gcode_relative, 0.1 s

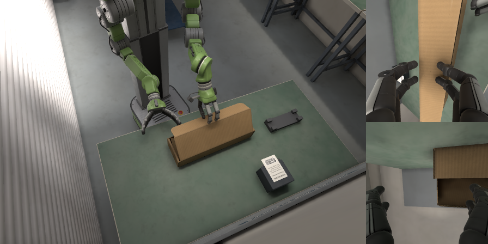R 522 -257 970, 93 -29 -22, 30 95 0, 126, tips 19 -90 137, 18 89 137, -18 89 137, -18 -89 137. L 623 -55 1046, 55 -9 -83, -82 13 -56, 38, tips 18 27 146, 18 -27 146, -18 -27 146, -18 27 146. Base. Camera 965 -473 1936, -38 29 -88, 55 84 4

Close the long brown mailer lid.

T2 G91 G1 X2.8 Y-0.8 Z-7.8 A0.0 B0.0 C0.0 S40.6
